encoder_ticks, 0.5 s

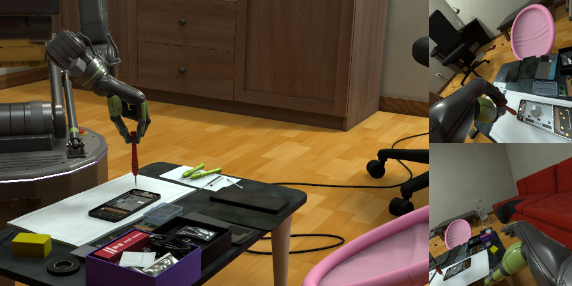R joints 30 38 -24 82 101 -42 1, 580 -169 519, 6 86 -50, 97 6 22, 96, tips 15 -12 123, 21 106 124, 4 106 125, -13 107 122, -28 104 102. L joints 29 1 -18 82 -37 -111 90, 516 258 401, 8 12 -99, -5 -99 -12, 0, tips 13 -40 124, 24 -56 126, 6 -54 125, -11 -43 56, -22 -42 51. Torso joints 13. Camera 1878 70 796, -93 25 -28, 26 97 2
2385,2478,1770,2979,3195,1574,2058,96,15,-12,123,21,106,124,4,106,125,-13,107,122,-28,104,102,2380,2064,1843,2980,1632,784,3068,0,13,-40,124,24,-56,126,6,-54,125,-11,-43,56,-22,-42,51,13

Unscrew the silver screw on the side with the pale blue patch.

2385,2478,1770,2979,3195,1574,2059,96,15,-12,123,21,106,124,4,106,125,-13,107,122,-28,104,102,2222,2293,1825,3255,1970,1100,2666,0,17,-51,121,22,-46,122,6,-52,124,-11,-44,56,-22,-42,51,13
